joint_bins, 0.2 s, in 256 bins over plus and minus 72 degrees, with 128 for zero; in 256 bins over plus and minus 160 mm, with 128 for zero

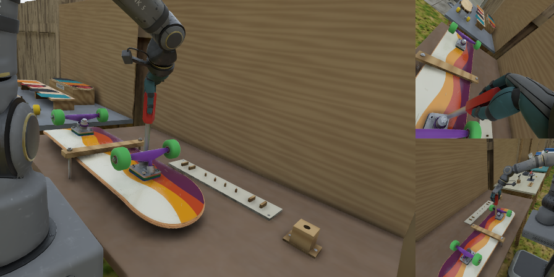R joints -64 -8 -50 116 29 47 -65, 407 155 252, 0 0 -100, 48 88 0, 23, tips 13 25 106, 18 61 107, 2 60 107. Torso joints 585. Base. Camera 33 -398 377, 72 64 -28, 68 -72 14

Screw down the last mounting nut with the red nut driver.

129 126 129 120 125 139 129 26 128 128 128 128 128 128 128 128 128 128 128 128 128
